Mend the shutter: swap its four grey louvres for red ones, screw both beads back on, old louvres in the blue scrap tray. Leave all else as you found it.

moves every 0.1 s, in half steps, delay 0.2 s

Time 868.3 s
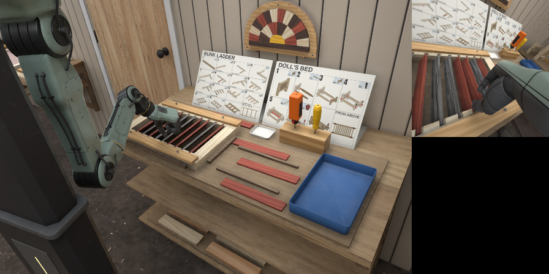C534 R443681529496598519599501516012t519533649i521576650m508552589r487548580e401643426

R530498502506528502500t500501500i500501500r500501500
R530498502505528504500t500504499i500497499r500500499
R528498501505528504500t501514497i502486496m500500497r500500497
R527498503506528502500t500501500i500501500m500499500r500499500
R528500501506528502500t500501500i500501500
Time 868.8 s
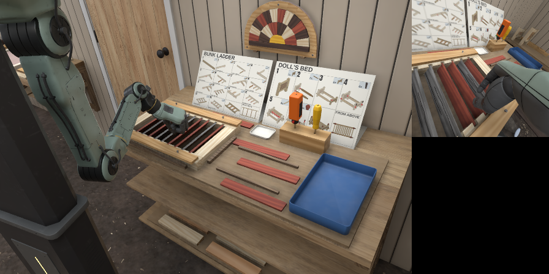C534 R452681530498597524599504489004t520539648i521571649m508553589r487549579e403643432

R529500504506528502500t499495502i498508503m500500502r500500502
R530500502506528502500
R530498502506528502500
R528498501505528504500t500499500i500501500
R527500503505528504500
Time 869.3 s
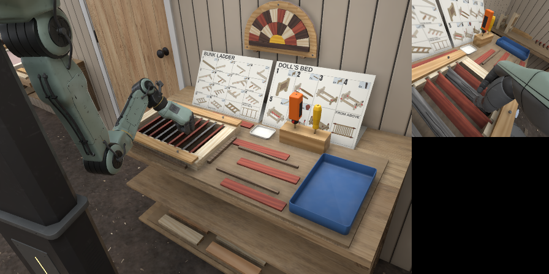C534 R460680531503596529592509463004t519540649i521573651m508552590r487548580e405642440

R529502504505528504500
R529504504506528502500
R530506502506528502500
R528512501506524502500
R523518501503518503500
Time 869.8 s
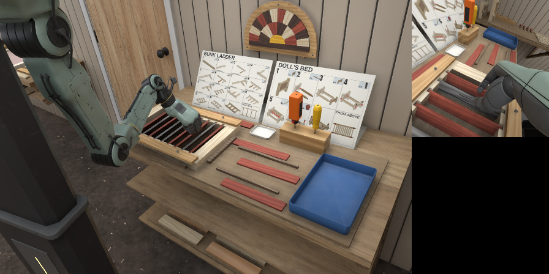C534 R468681532508594533579514440005t519539648i521573650m508553590r487549580e409641447

R521522502501514503500
R519528502502510501500
R513522501502506501500
R506508501
hold
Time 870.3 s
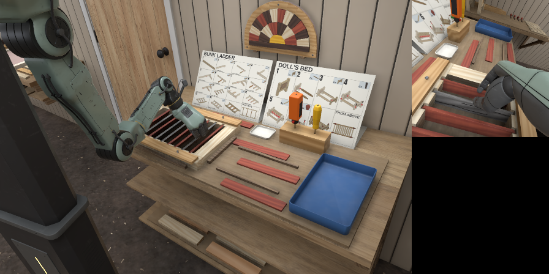C534 R474687532511593534569518429005t519539648i521573650m508553590r487549580e412640452

hold
R498500499
R495506502
R490518509
R486524513
R486524513
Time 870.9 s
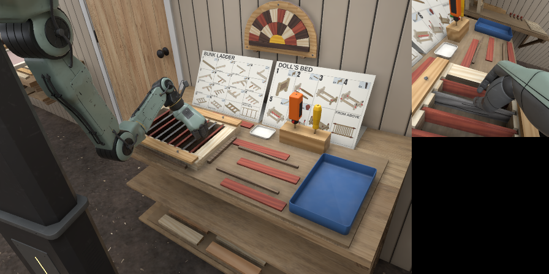C534 R474688532511593534568518429005t519539648i521573650m508553590r487549580e412640452

R488522512501500498500
R489520510
R491514505500500500500
hold
hold
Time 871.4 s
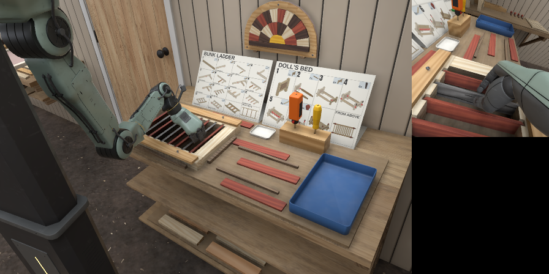C534 R471694536512593535568518429005t519539648i521573650m508553590r487549580e411639454

Rt500501500i500497500
Rt500505500i500494500
Ri501494500
Rt500504500i501493500
Rt500501500i500496499
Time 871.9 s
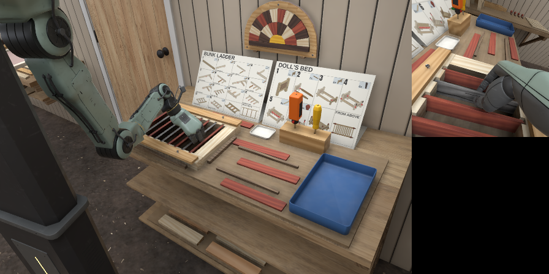C534 R470695536512593534568518429000t519542649i521570651m508553590r487549580e411639454

Rt501506498i501492497m500500498r500500498
Rt501512496i502489495m500499496r500500496
Rt501513495i502488495
R502498501501500503500t501513496i502488496m500500496r500500496
R509490495509500510500m500500496r500500497
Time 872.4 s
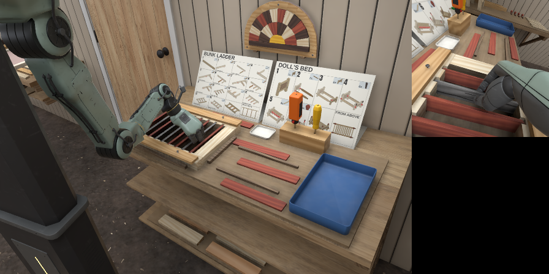C534 R470695536511593534568518429000t520543648i522566650m508552587r487549577e411639454

R516482487517500521500i502487496m500500496r500500497
R518478484521500527500m500500496r500501497
R521476483521500527500
R521472483516500522500t502513496i502489496m500500496r500501497
R521468483511500516500
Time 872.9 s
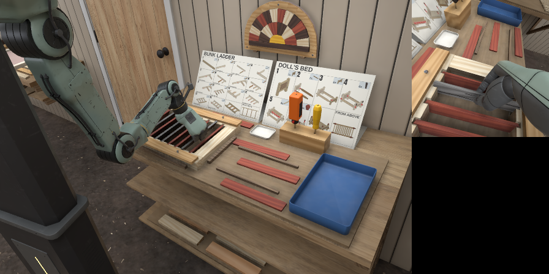C534 R473691534496588546564538433000t519543648i522565650m508552581r487549572e413640450

R522458484503500503500m500501497r500501497
R523450482494500493500
R522448484490500487500
R519454486488500486500t503513496m500501499r500501499
R512474492493500491500
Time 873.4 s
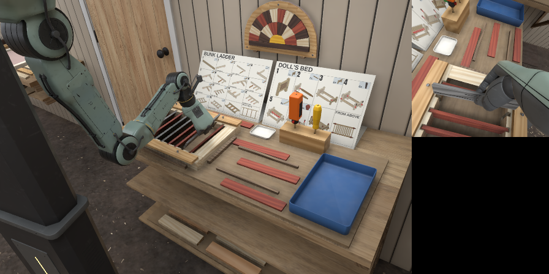C534 R479680529492586550561544434000t519543648i522565650m508553577r487551568e416640448

R505492498
hold
hold
R524498480495500496500
R551498457491500490500
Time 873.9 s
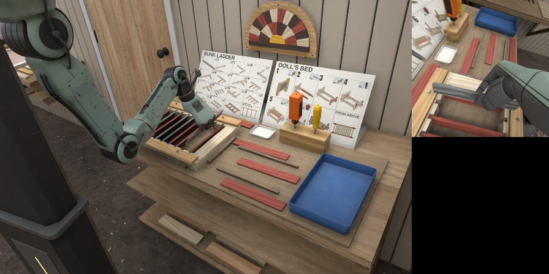C534 R481675527496589546564538433000t519543648i522565650m508554576r487552567e416640450

R572498440490500487500
R586498428488500486500
R590498423487502484500
R590498423487502484500
R590498423487500484500
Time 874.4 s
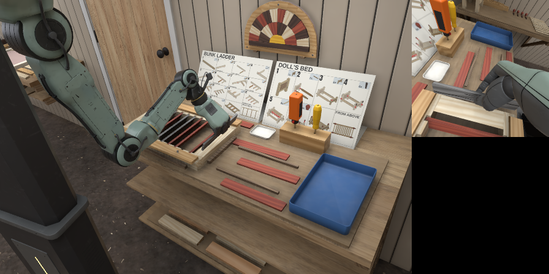C534 R499675513505592539567526430000t519543648i522565650m508554576r487552567e418640447

R590498423486500481500
R590498423486502481500
R590498423488502482500
R590498423488500482500
R592498424486500481500
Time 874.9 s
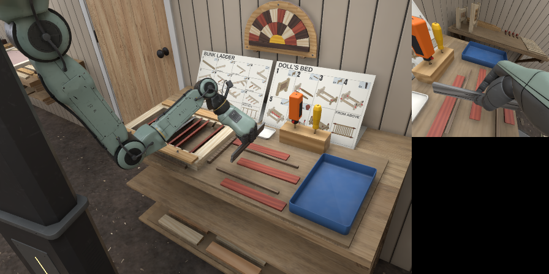C534 R525674491520594528569507428000t519543648i522565650m508554576r487552567e423640444

R592498424486502483500t504513496i501490496
R590498423487502484500
R590496423488500482500
R590498423486500481500
R592498424486502481500
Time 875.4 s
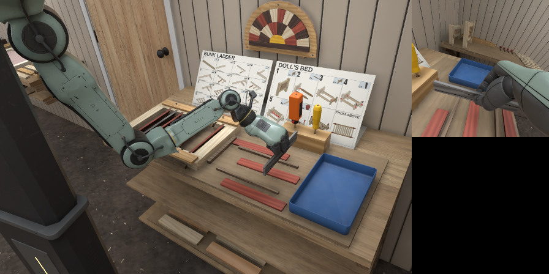C534 R551674469533593517569488429000t520543648i522565650m508554576r487552567e431638442

R590498423488502482500
R590498423488500482500
R592498424486500481500
R590500428488500482500
R584504432489500484500
